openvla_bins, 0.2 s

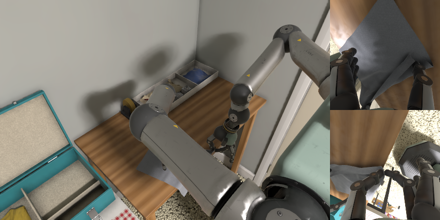R 220 170 1037, -21 67 71, 92 38 -8, 0, tips 0 -11 144, 23 78 145, 0 6 144, -23 78 145. L -3 191 1038, 9 83 55, -31 -50 81, 126, tips 0 74 145, 23 -72 147, 0 -72 147, -23 -73 147. Base. Camera 886, -3 -72 -69

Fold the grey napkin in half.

128 128 128 128 128 128 0 128 128 128 128 128 128 128 128 128 128 128 128 128 128 128 128 128 128 255 128 129 127 128 128 128 128 128 128 128 128 128 128 128 128
